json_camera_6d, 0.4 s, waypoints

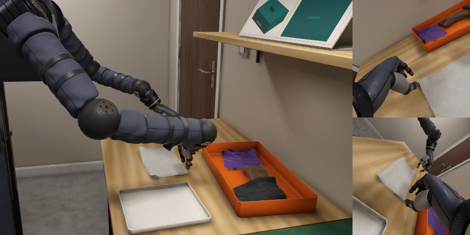R 31 150 1149, 4 82 57, -38 -52 77, 10, tips 15 29 125, 15 65 125, 7 43 74, -10 40 66, -21 39 59. L -21 74 1398, 6 100 5, -98 7 -16, 10, tips 15 -29 124, 16 -65 126, 6 -44 74, -10 -40 66, -22 -39 60. Base. Camera 520, 2 -96 -28
{"right": {"position": [0.031, 0.150, 1.149], "rotation": [-0.924, 0.246, -0.293, -0.381, -0.518, 0.766], "gripper": 0.010, "thumb": [0.015, 0.029, 0.125], "index": [0.015, 0.065, 0.125], "middle": [0.007, 0.043, 0.074], "ring": [-0.010, 0.040, 0.066], "little": [-0.021, 0.039, 0.059]}, "left": {"position": [-0.021, 0.074, 1.398], "rotation": [0.163, 0.042, -0.986, -0.985, 0.070, -0.160], "gripper": 0.010, "thumb": [0.015, -0.029, 0.124], "index": [0.016, -0.065, 0.126], "middle": [0.006, -0.044, 0.074], "ring": [-0.010, -0.040, 0.066], "little": [-0.022, -0.039, 0.060]}, "base": [0.000, 0.000, 0.000]}

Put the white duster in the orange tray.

{"right": {"position": [0.004, 0.091, 1.148], "rotation": [-0.949, 0.157, -0.275, -0.316, -0.406, 0.858], "gripper": 0.010, "thumb": [0.015, 0.029, 0.125], "index": [0.015, 0.065, 0.125], "middle": [0.007, 0.043, 0.074], "ring": [-0.010, 0.040, 0.066], "little": [-0.021, 0.040, 0.059]}, "left": {"position": [-0.051, -0.011, 1.451], "rotation": [-0.030, 0.048, -0.998, -0.999, 0.011, 0.031], "gripper": 0.010, "thumb": [0.015, -0.029, 0.124], "index": [0.015, -0.064, 0.126], "middle": [0.006, -0.044, 0.074], "ring": [-0.010, -0.040, 0.066], "little": [-0.021, -0.039, 0.060]}, "base": [0.000, 0.000, 0.000]}
